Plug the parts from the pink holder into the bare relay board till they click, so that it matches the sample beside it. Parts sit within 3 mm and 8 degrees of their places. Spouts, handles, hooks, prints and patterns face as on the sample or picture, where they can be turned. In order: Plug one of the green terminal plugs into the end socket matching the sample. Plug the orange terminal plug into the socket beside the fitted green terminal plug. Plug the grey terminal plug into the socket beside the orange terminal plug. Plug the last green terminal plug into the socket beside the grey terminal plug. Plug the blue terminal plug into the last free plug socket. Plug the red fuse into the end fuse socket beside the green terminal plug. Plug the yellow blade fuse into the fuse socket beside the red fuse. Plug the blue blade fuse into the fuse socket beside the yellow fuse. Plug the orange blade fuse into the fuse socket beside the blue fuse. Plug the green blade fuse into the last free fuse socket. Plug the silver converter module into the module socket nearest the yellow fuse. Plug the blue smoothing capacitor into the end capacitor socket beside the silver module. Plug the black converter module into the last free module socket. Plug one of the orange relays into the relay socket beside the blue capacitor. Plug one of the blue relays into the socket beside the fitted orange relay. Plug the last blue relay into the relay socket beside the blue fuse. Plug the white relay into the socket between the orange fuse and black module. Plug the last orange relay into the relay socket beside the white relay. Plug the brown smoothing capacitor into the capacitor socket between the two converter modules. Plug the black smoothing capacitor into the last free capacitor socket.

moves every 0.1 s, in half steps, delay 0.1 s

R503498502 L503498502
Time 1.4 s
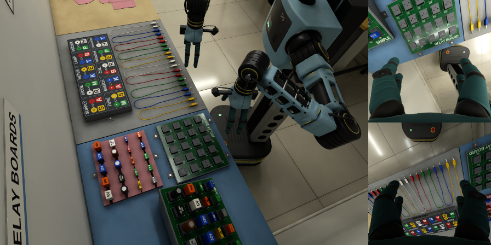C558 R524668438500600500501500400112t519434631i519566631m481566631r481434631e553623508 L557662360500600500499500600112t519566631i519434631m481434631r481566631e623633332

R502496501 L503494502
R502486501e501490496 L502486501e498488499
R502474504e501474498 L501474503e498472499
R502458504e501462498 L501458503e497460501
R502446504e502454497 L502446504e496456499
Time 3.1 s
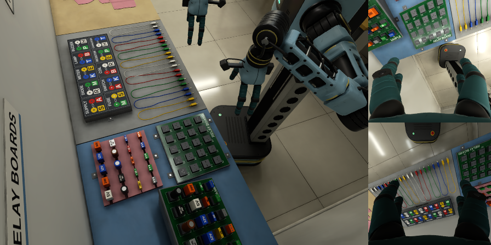C558 R523639438500600500501500400112t519434631i519566631m481566631r481434631e553595508 L557633360500600500499500600112t519566631i519434631m481434631r481566631e622606332

R502442504e501444498 L503444502e498444499
R502446504e499448497 L503446502e498446499
R502456504e499452497 L502456504e502448501
R503470502e498464499 L501468503e503458499
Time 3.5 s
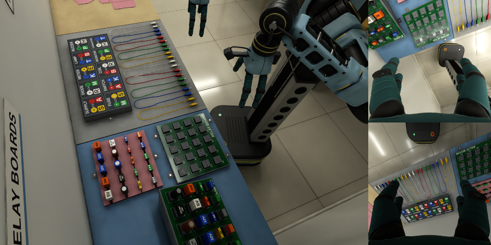C558 R523629438500600500501500400112t519434631i519566631m481566631r481434631e553585508 L557623360500600500499500600112t519566631i519434631m481434631r481566631e622596332

R503484502
L503492502
L503496502
hold
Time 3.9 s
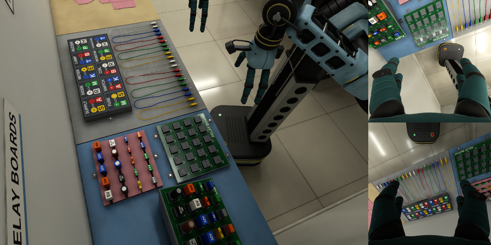C558 R524625438500600500501500400112t519434631i519566631m481566631r481434631e553581508 L557620360500600500499500600112t519566631i519434631m481434631r481566631e623591332

hold
hold
B500501498
B500505491
B499510481
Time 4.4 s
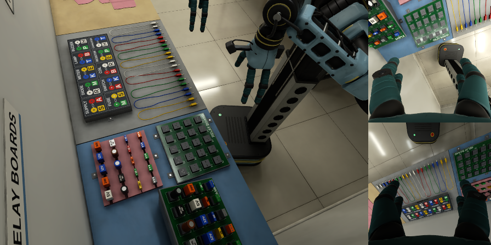C558 R524625438500600500501500400112t519434631i519566631m481566631r481434631e553581508 L557619360500600500499500600112t519566631i519434631m481434631r481566631e622591332

B498516471
B498522462
R503498499 B499527453
B499531445
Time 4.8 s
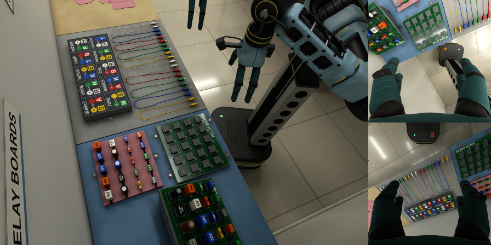C558 R523625441500600500493500400112t519434631i519566631m481566631r481434631e557581508 L550619361500600500507500600112t519566631i519434631m481434631r481566631e613591327

B498535438
B498538431
B499541426
B499543422
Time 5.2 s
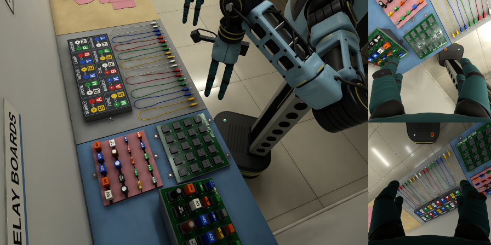C558 R521625447500600500475500403112t519434631i519566631m481566631r481434631e568581507 L533619363500600500524500597112t519566631i519434631m481434631r481566631e590591320

B499545420
B499546418
B499547417
B498546417
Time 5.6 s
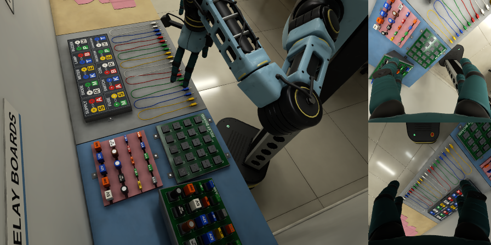C558 R521625456500600500453500412112t519434631i519566631m481566631r481434631e580581504 L514619372500600500546500589112t519566631i519434631m481434631r481566631e558591316

B498545420
B499543424
B499540428
B499537433
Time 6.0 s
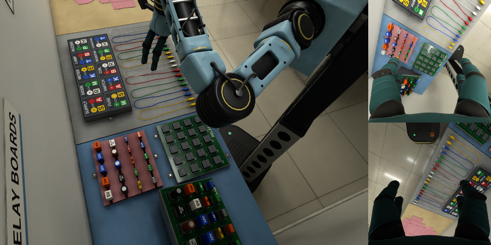C558 R524625464500600500434500425112t519434631i519566631m481566631r481434631e593581497 L496619384500600500566500575112t519566631i519434631m481434631r481566631e526591320

B498533440
B498529448
B499524456
B499520465
